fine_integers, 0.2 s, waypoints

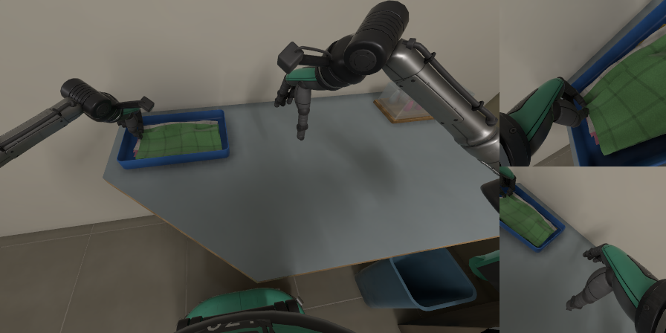R 476 -160 180, -1 8 -100, 99 16 0, 96, tips 15 -12 123, 21 104 125, 4 106 125, -13 106 122, -28 104 102. L 628 247 33, 0 7 -100, -100 3 0, 0, tips 15 -40 123, 17 -53 124, 7 -44 66, -10 -40 59, -21 -41 53. Base. Head -9 46. Camera 131 -12 471, 60 -10 -80, -15 -99 2
47630,-15976,17986,-20036,-23430,-839,9600,1484,-1234,12267,2088,10419,12473,379,10629,12541,-1269,10644,12189,-2819,10426,10229,62828,24704,3321,-21566,22164,720,0,1506,-4033,12264,1657,-5326,12372,682,-4356,6635,-960,-4009,5896,-2146,-4050,5348,0,0,0,-1499,8006

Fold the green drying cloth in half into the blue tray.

47654,-15953,18015,-20037,-23431,-836,9600,1489,-1247,12263,2092,10591,12405,385,10623,12533,-1264,10662,12184,-2807,10371,10221,62826,24744,3298,-21560,22187,700,0,1771,-6145,11384,2057,-3221,11394,685,-4462,6290,-1014,-4250,5607,-2149,-4170,5114,3,68,0,-1526,8008
